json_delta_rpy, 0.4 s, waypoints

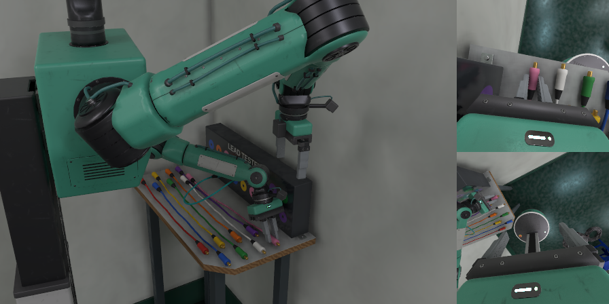R 489 -109 1220, 0 0 -100, 0 -100 0, 110. L 561 141 819, 10 -40 -91, -97 -23 0, 18. Base. Camera 21 -1059 1738, 28 86 -42, 95 -31 0

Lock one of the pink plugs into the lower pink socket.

{"right": {"position": {"x": -0.4, "y": 0.2, "z": 0.2}}, "left": {"position": {"x": -15.5, "y": 53.5, "z": 47.9}, "rotation": {"roll": 9.0, "pitch": -8.9, "yaw": 23.5}, "grip": 0.00}}
